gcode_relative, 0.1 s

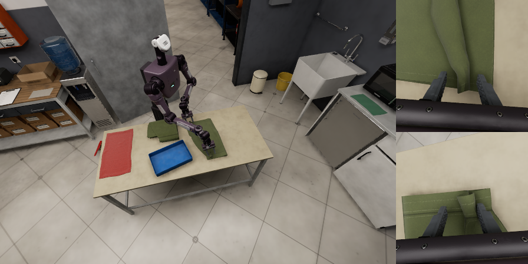R 616 -317 37, 37 -16 -92, -79 -58 -21, 51. L 278 -52 37, 31 -7 -95, -79 -58 -21, 52. Base. Camera 860 -1035 1329, -28 55 -79, 91 40 -4

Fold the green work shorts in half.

T1 G91 G1 X0.0 Y-0.5 Z0.1 A0.0 B0.0 C0.0 S59.5
T2 G91 G1 X0.0 Y0.0 Z0.0 A0.0 B0.0 C0.0 S59.8
